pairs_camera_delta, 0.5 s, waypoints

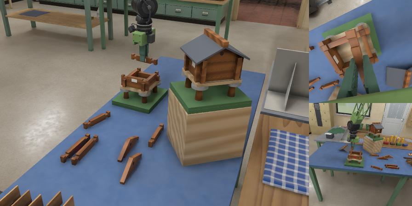R -46 -182 1353, -2 87 49, 51 -41 76, 13. Base. Camera 676, 2 -87 -49

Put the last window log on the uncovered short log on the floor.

position x=+11 y=+4 z=+24 rotation rx=+0.2 ry=-5.3 rz=-2.8 grip=-13 | base forward=+0 left=+0 turn_left=+0.0
